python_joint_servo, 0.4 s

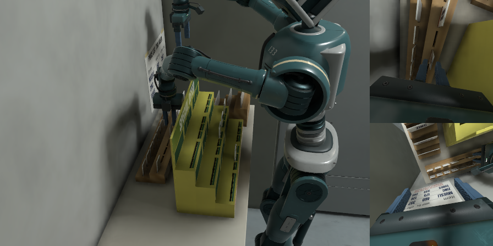R joints 109 46 -92 86 103 -102 41, 499 -261 347, -1 0 -100, 0 100 0, 110. L joints 102 -3 -130 71 119 -58 156, 497 -16 106, 0 0 -100, -100 -9 0, 20. Torso joints 490. Base. Camera 68 1135 922, 25 -79 -56, -96 -27 -6
right.servo_j([1.903, 0.807, -1.614, 1.503, 1.796, -1.784, 0.716])
right.gripper.move(0.110)
left.servo_j([1.785, -0.045, -2.275, 1.244, 2.071, -1.004, 2.721])
left.gripper.move(0.020)
torso.move(0.490)
base.move(0.000, 0.000, 0.000)

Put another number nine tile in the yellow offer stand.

left.servo_j([1.764, -0.049, -2.283, 1.233, 2.058, -0.993, 2.717])
